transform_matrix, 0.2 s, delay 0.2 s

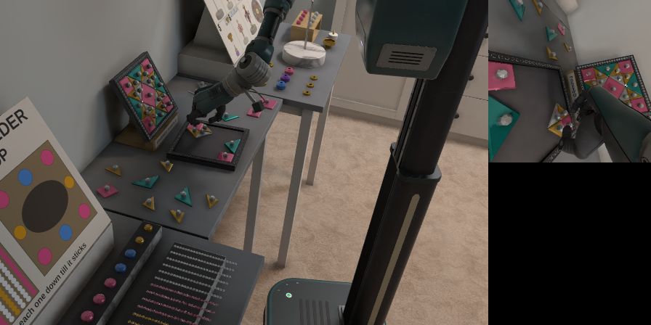R 445 -200 844, 22 -31 -92, 88 47 5, 14, tips 17 26 107, 17 67 108, 6 43 72, -10 42 62, -21 40 56. Base. Camera 333 1042 1640, -1 -80 -60, -100 -5 8
matrix: -0.419 0.881 0.221 0.445 0.824 0.471 -0.314 -0.200 -0.381 0.050 -0.923 0.844; gripper: 0.014; thumb: 0.017 0.026 0.107; index: 0.017 0.067 0.108; middle: 0.006 0.043 0.072; ring: -0.010 0.042 0.062; little: -0.021 0.040 0.056
base: 0.000 0.000 0.000

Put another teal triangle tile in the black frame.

matrix: 0.003 0.998 0.056 0.413 0.981 0.008 -0.193 -0.254 -0.193 0.055 -0.980 0.853; middle: 0.006 0.043 0.074; ring: -0.010 0.042 0.065; little: -0.021 0.040 0.058
